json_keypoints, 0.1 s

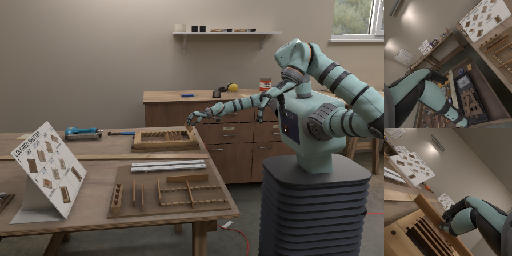R 475 -549 928, 62 5 -78, 78 11 62, 1, tips 13 31 104, 19 46 105, 6 44 105. L 342 373 1201, 0 0 -100, -94 -34 1, 81, tips 13 10 103, 18 -89 104, 3 -90 105. Base. Camera 709 1282 1441, -13 -95 -28, -99 13 0
{"right": {"points": [400.6, -555.0, 1022.4, 466.7, -550.3, 921.9, 483.3, -548.0, 935.1], "thumb": [13.2, 31.1, 104.3], "index": [19.4, 45.5, 105.4], "middle": [5.9, 44.5, 105.5]}, "left": {"points": [342.4, 373.4, 1320.5, 294.6, 355.9, 1200.8, 389.2, 390.0, 1200.3], "thumb": [12.7, 10.3, 103.3], "index": [17.8, -89.1, 104.3], "middle": [3.4, -89.5, 105.2]}, "base": [0.0, 0.0, 0.000]}

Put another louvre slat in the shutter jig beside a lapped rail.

{"right": {"points": [393.9, -579.8, 997.7, 464.9, -580.5, 900.4, 480.0, -580.0, 913.5], "thumb": [13.2, 42.1, 100.3], "index": [18.8, 40.3, 103.1], "middle": [4.9, 37.5, 101.5]}, "left": {"points": [342.5, 373.6, 1320.4, 294.6, 356.1, 1200.7, 389.3, 390.2, 1200.1]}}
